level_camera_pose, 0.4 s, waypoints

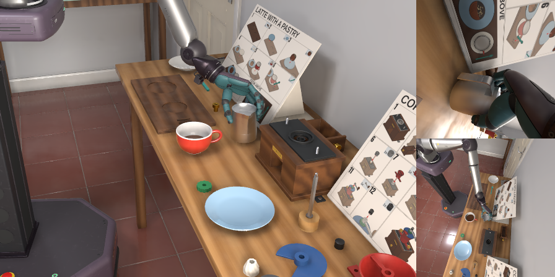R 118 641 1220, 19 65 -74, 97 0 25, 64, tips 18 8 125, 21 88 125, 4 86 125, -12 83 121, -28 82 109. Base. Camera 1488, 1 50 86, 100 -3 0
R529660555519565426597500525064t500500500i500500500m500500500r500500500l500500500 B500500500

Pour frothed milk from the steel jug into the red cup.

R523647556514575435598499520049t500540491i499475497m501488498r500496499l500501500 B500499500
